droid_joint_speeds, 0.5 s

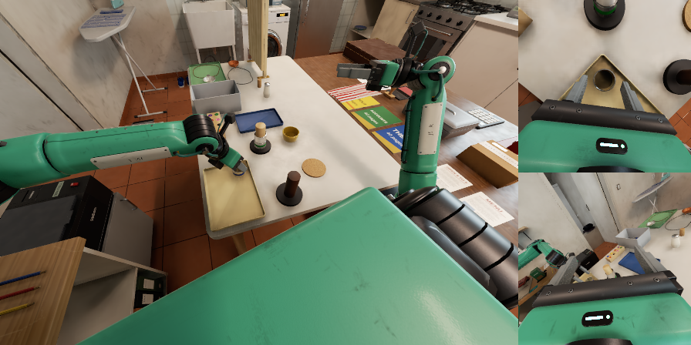R joints 4 47 45 113 -69 75 -18, 481 -486 1102, 71 70 -7, 66 -70 -26, 110. L joints 91 12 -98 106 -105 61 33, 494 -139 862, 18 -39 -91, -91 -41 0, 64. Torso joints 537. Camera 120 -36 1319, 53 -27 -80, -46 -89 0

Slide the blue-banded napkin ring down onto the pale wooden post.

[0.00, 0.00, 0.00, 0.00, 0.00, 0.00, 0.00, 0.00, -0.05, -0.03, -0.07, -0.04, -0.07, -0.07, 0.02, 0.42, 0.000]
